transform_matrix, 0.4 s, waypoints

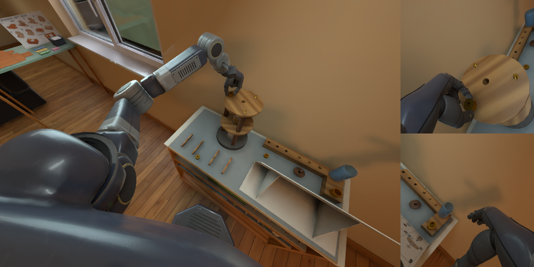R 392 -572 301, 0 0 -100, 100 0 0, 96, tips 15 -12 123, 21 106 124, 4 106 125, -13 107 122, -28 104 102. L 624 95 325, 0 0 -100, -74 68 0, 9, tips 9 -29 124, 21 -63 126, 7 -45 69, -10 -42 62, -21 -41 56. Base. Head 23 55. Camera 100 27 724, 53 23 -82, 39 -92 0
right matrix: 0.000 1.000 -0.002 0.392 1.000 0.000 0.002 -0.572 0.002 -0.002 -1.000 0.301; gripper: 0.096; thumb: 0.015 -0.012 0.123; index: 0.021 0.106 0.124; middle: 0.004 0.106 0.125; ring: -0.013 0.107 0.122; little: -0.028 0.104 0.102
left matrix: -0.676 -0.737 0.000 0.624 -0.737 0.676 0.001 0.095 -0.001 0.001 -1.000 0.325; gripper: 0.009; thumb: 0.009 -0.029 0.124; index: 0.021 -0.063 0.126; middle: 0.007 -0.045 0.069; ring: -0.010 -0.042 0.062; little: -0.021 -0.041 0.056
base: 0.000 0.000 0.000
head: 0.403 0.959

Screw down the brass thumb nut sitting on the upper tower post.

right matrix: 0.000 1.000 -0.003 0.392 1.000 0.000 0.001 -0.572 0.001 -0.003 -1.000 0.301
left matrix: -0.676 -0.737 -0.001 0.625 -0.737 0.676 0.001 0.095 0.000 0.001 -1.000 0.324; gripper: 0.000; thumb: 0.003 -0.039 0.123; index: 0.026 -0.053 0.124; middle: 0.007 -0.045 0.070; ring: -0.010 -0.042 0.061
